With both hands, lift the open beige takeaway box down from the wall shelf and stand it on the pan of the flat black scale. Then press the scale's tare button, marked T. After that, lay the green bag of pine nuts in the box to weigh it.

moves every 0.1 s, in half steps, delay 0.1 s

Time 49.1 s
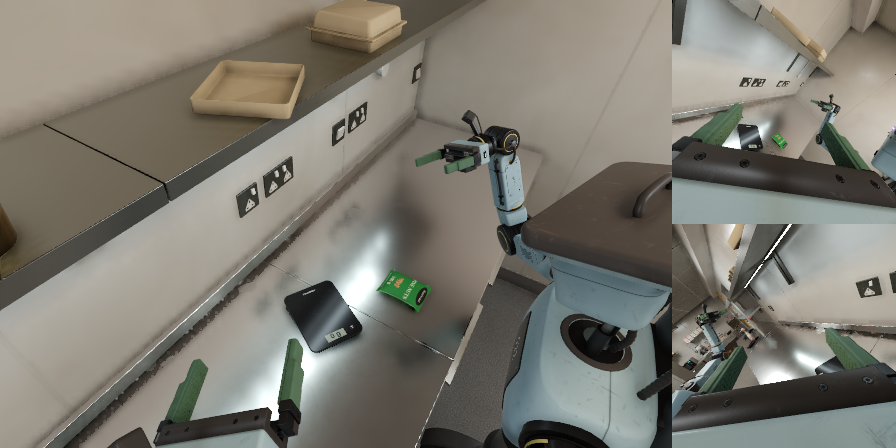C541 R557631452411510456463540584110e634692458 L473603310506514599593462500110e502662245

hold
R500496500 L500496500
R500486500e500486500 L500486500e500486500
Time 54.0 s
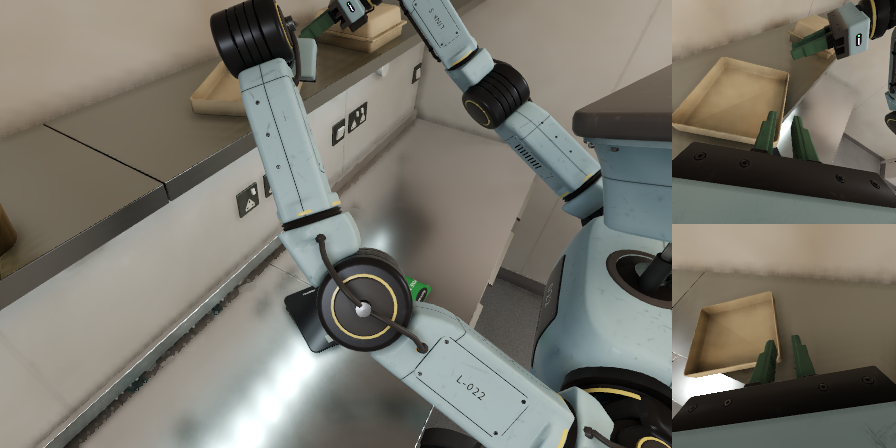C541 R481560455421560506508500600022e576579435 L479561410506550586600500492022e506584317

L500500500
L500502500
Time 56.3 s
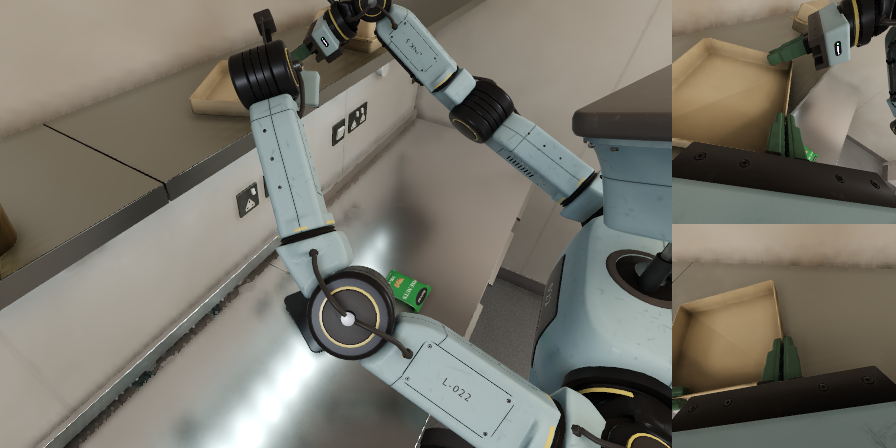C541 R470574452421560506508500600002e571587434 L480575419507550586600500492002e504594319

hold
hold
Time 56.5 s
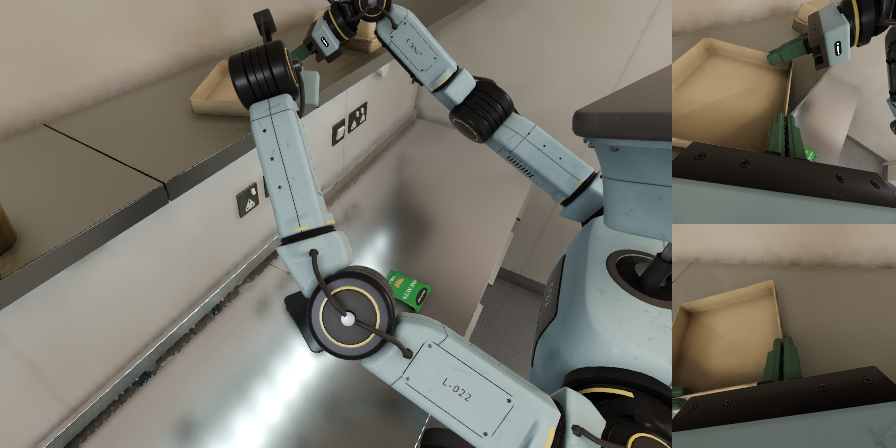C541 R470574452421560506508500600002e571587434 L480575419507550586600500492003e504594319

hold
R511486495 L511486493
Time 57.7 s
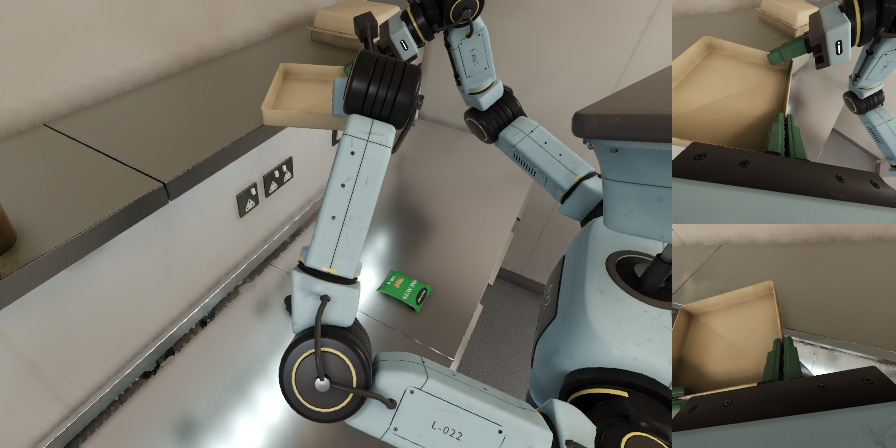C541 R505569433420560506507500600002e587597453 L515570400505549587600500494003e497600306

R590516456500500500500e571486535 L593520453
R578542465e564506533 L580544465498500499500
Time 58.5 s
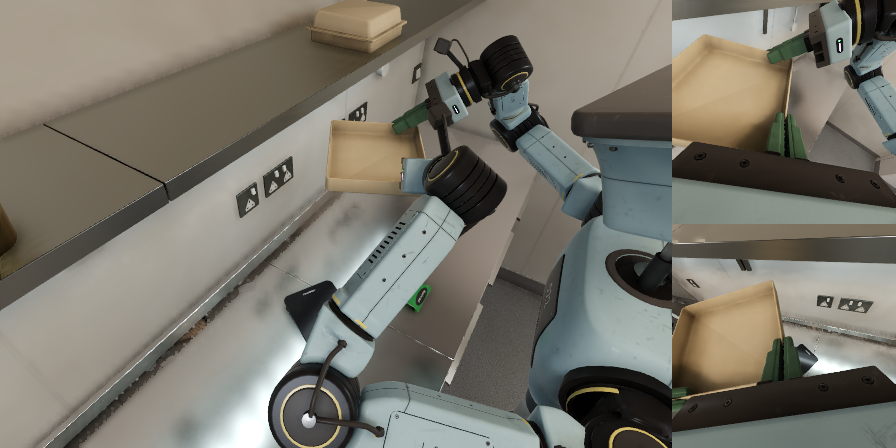C541 R527596425420560503505500600003e609611465 L537597392504549587600500495003e494614300

R477602529502500499500 L478602526498500501500
R475600529 L476600527
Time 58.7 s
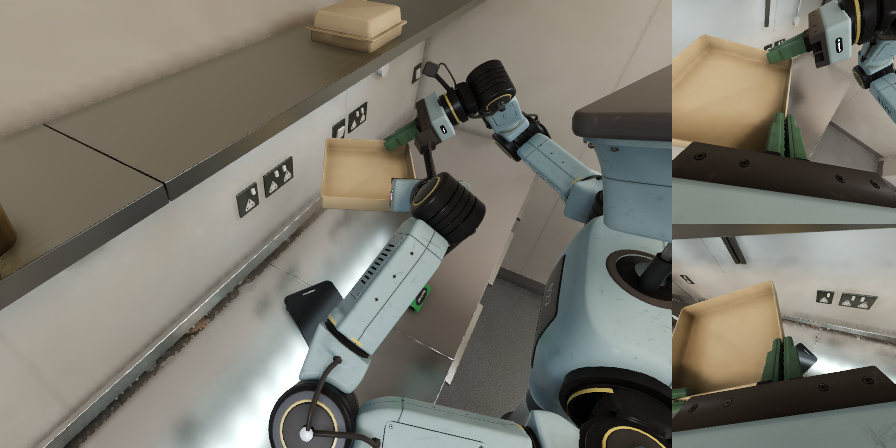C541 R525604427420560503504501600003e612619466 L535605394504549587600500495003e494623299

R475602529 L476602527
R475602529 L476602527498498501500
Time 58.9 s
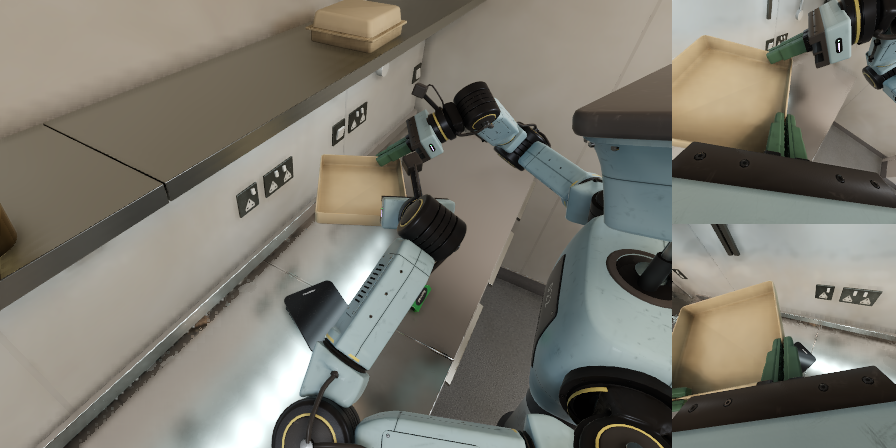C541 R522618431421561503504500600003e616625466 L532619398504549587600500496003e495631297

R475600529501500502500 L476600527
R475600529 L474602527
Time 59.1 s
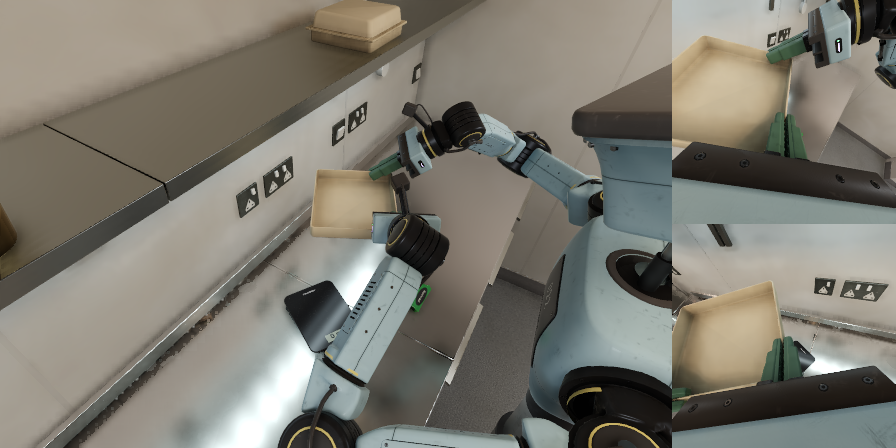C541 R519629434421561503503500600003e620631466 L530630401503550587600500496003e496638295

R475602529 L474604527
R475602529 L474602527
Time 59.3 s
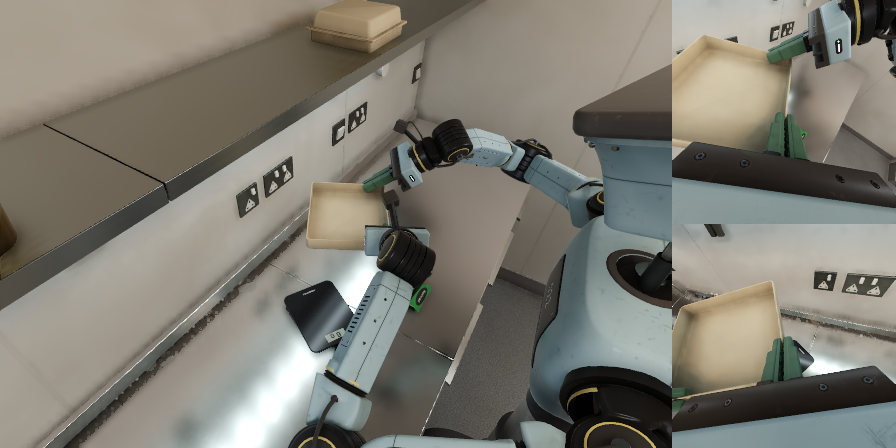C541 R516640437420560502503500600003e623635465 L527641404503550587600500496003e498645294

R477600529500500500500e510532491 L476602527500498500500
R477600529e506530490 L476602527
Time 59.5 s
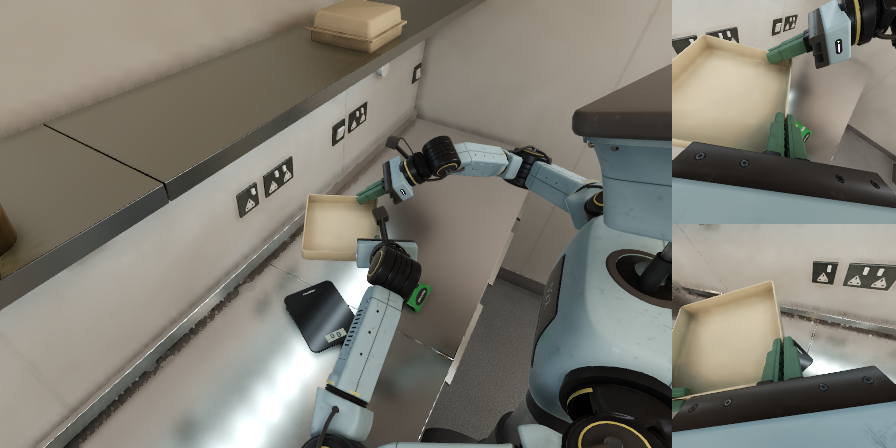C541 R514651440420560502503500600003e624640464 L525652407503550587600500496003e501651292

R477600529e501534487 L476602527
R475600529 L474602526
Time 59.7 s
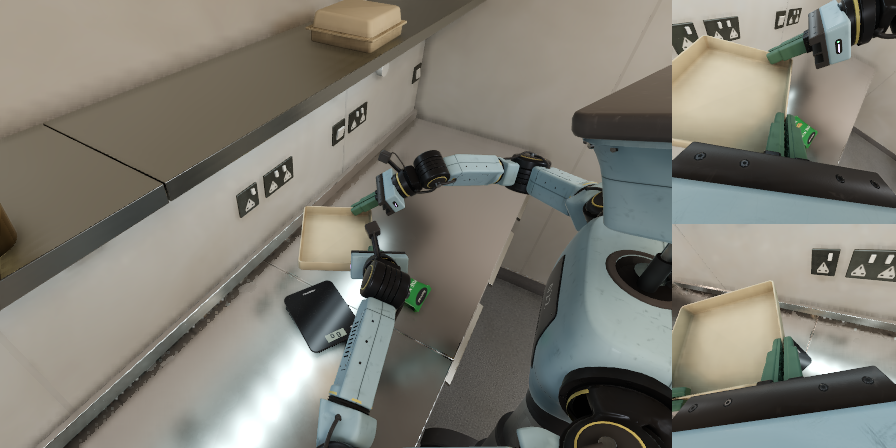C541 R511663443420560501502500600003e625643463 L522663410503549587600500497003e504657292

R474602527500500500500 L474604526498498501500
R477600529 L474602526e520526513
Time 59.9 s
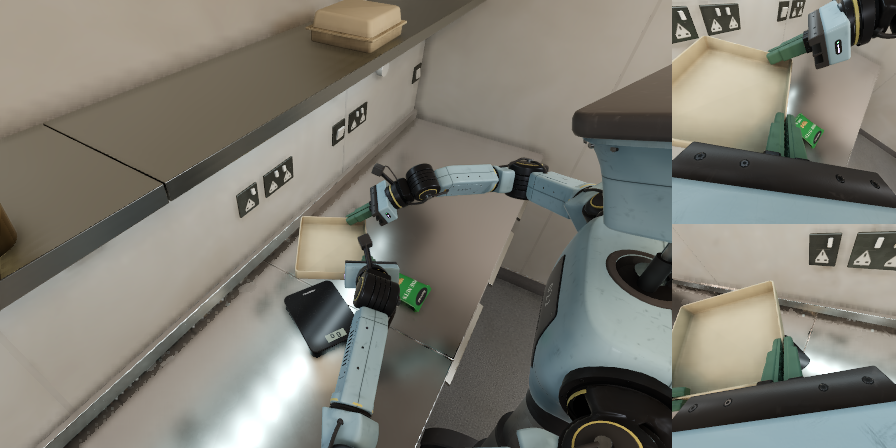C541 R508674446420560501502501600003e625647461 L520674413503549587600500497003e506661292

R477598529 L476602525e519520518
R476598527502500499500 L474602526e521518524
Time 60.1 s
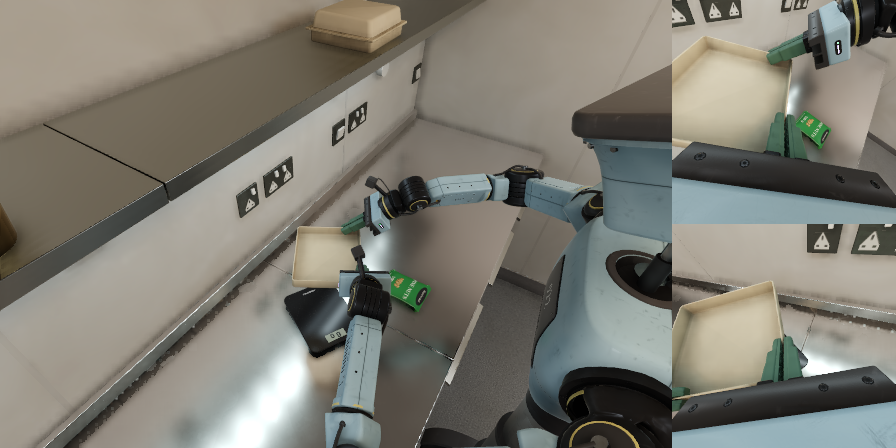C541 R506685449420560501501501600003e623651459 L518686416502550587600499498003e509664293

R476600527 L474604526e520518530
R476600527 L474602526498498501500e518510537
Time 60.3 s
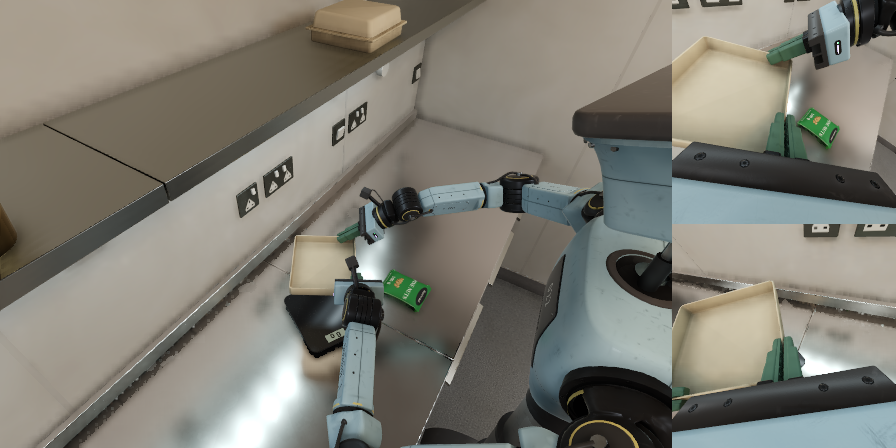C541 R503696452420561501501500600003e621655457 L515697419502550587600499498003e511666296

R476596525500500500500 L476600525e516502545
R481576522 L479580522e510494545
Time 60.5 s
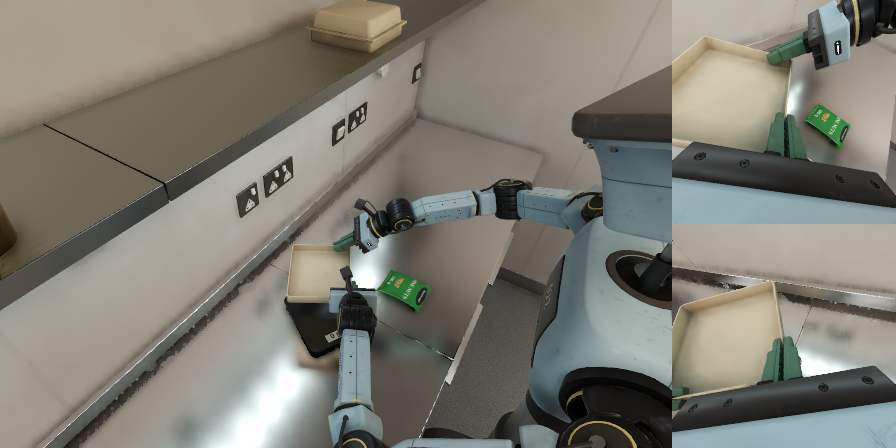C541 R500708455420561501501500600003e617658455 L513708422502550587600499498003e513667300

R487552514 L483556515499498502500e506490538
R494528508 L487530507e502490524
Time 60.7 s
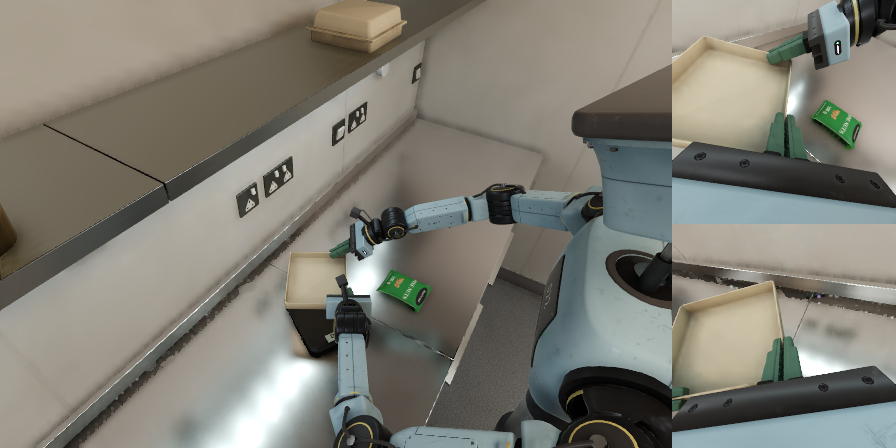C541 R498717457420561500501500600003e613660452 L511717424502550587600499499003e514667305

L492512502
R500502500500500500500
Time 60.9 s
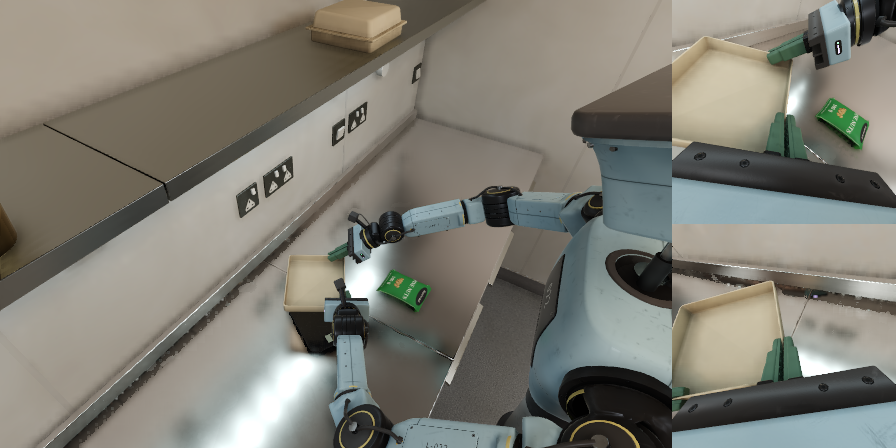C541 R497720458420560501501500600003e611660451 L510721425501550587600500499003e515666308

hold
hold
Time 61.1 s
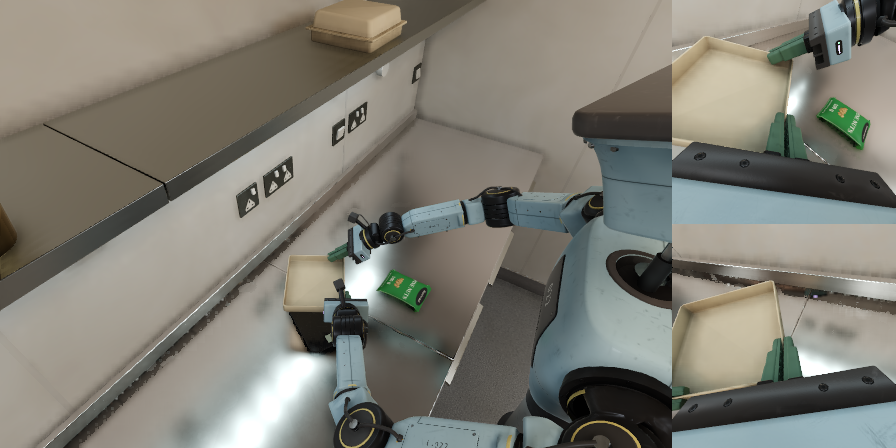C541 R497720458420560501501500600003e610661451 L509721425501550587600500499003e515666308

hold
R500498500
hold
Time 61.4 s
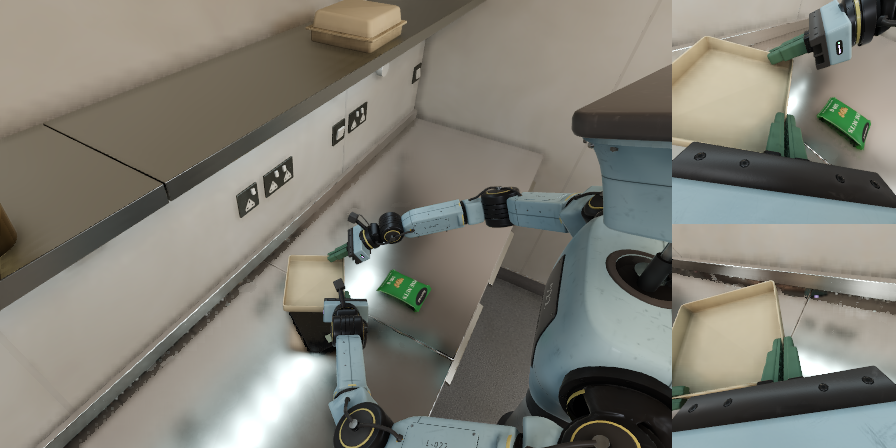C541 R497720458420560501501500600003e610660451 L509721425501550587600500499003e515666308

hold
L498502501
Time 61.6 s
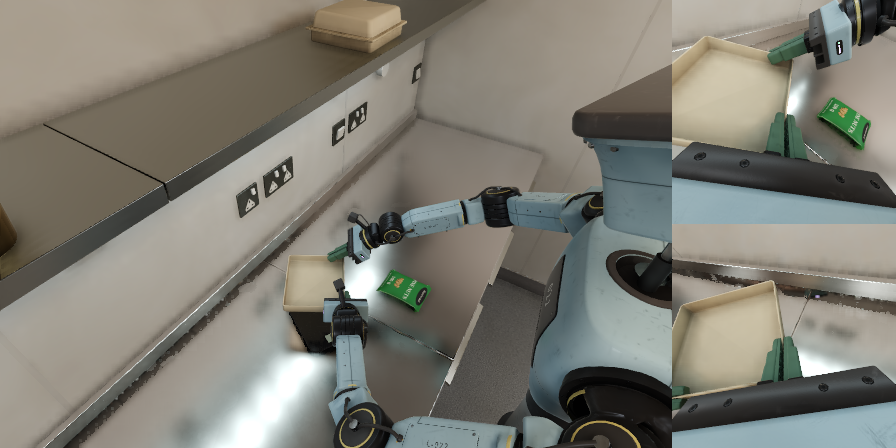C541 R497720458420560501501500600003e610660451 L509721425501550587600500499003e515666308

hold
hold
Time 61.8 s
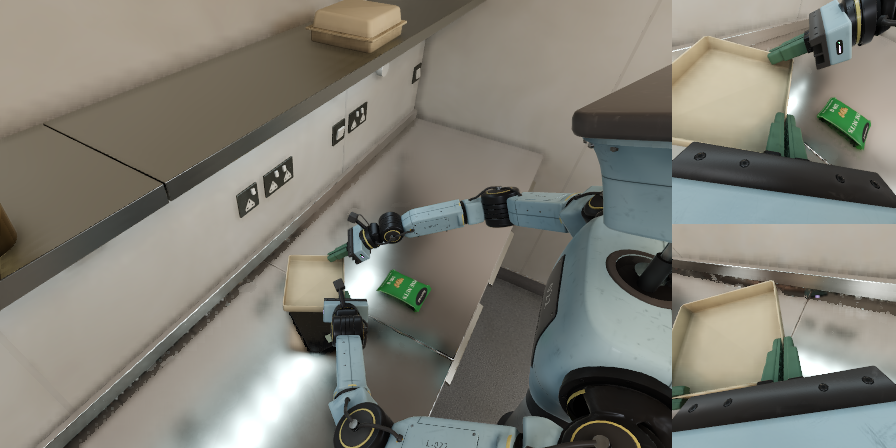C541 R497720458420560501501500600003e610660451 L509721425501550587600500499003e515666308

R500502500 L498504501
R500512500e501512502 L498514501e500512500
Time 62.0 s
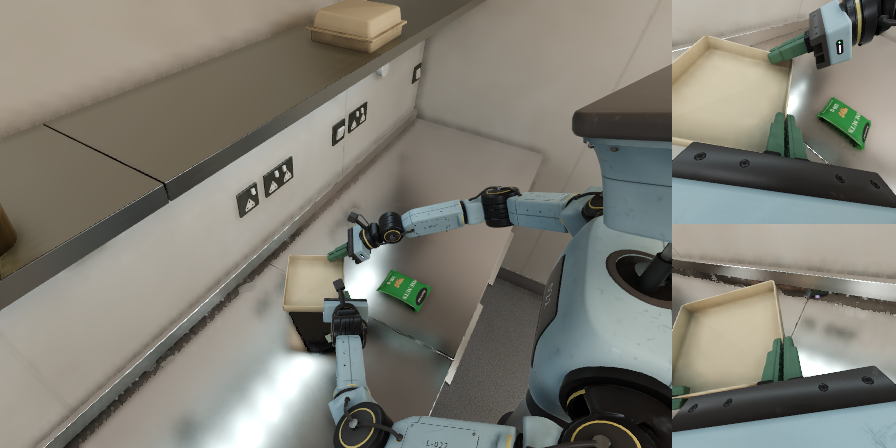C541 R497720458420560501501500600003e610660451 L509721425501550587600500499003e515666308

R500528500e501530502 L498530501e500532500
R502544499e500542500 L498544501e500542500
